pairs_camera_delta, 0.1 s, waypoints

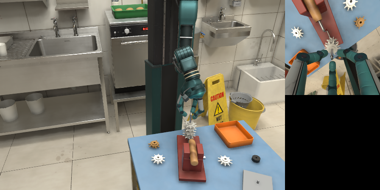R 201 76 992, 1 87 50, -51 -42 75, 29, tips 0 -22 152, 19 11 152, -20 12 152. Base. Camera 1591, -2 -86 -50

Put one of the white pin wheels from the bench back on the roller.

position x=-6 y=-34 z=-25 rotation rx=+0.2 ry=+0.0 rz=+0.0 grip=-1 thumb thumb_x=+0 thumb_y=+0 thumb_z=+0 index index_x=+0 index_y=+0 index_z=+0 middle middle_x=+1 middle_y=+0 middle_z=+0 | base forward=+1 left=+0 turn_left=+0.0
